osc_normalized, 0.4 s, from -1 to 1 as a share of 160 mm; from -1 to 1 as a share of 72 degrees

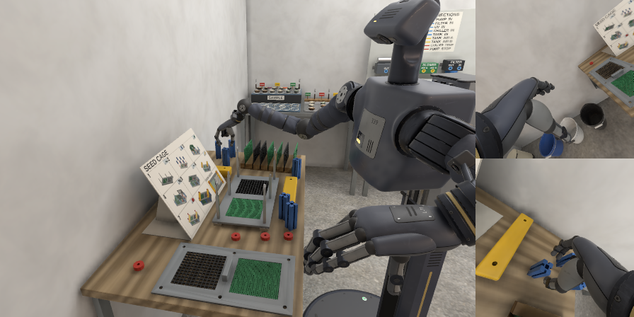R 531 -638 125, 0 0 -100, 92 -39 0, 48, tips 15 15 124, 24 78 125, 6 78 125, -10 40 66, -22 39 60. L 360 470 342, 29 -9 -95, -91 27 -30, 96, tips 15 12 123, 21 -106 124, 4 -106 125, -13 -107 122, -28 -104 102. Base. Camera 522 769 647, -3 -92 -40, -100 5 -3

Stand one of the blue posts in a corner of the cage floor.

[0.013, 0.011, -0.188, 0.000, -0.006, 0.007, 0.25, 0.000, 0.043, 0.000, 0.001, -0.046, 0.000, 0.000, -0.038, 0.000, 0.000, 0.000, 0.000, 0.000, 0.000, 0.000, 0.000, 0.000, 0.000, 0.000, 0.000, 0.000, -1.00, 0.000, 0.000, 0.000, 0.000, 0.000, 0.000, 0.000, 0.000, 0.000, 0.000, 0.000, 0.000, 0.000, 0.000, 0.000, 0.000, 0.000, 0.000]
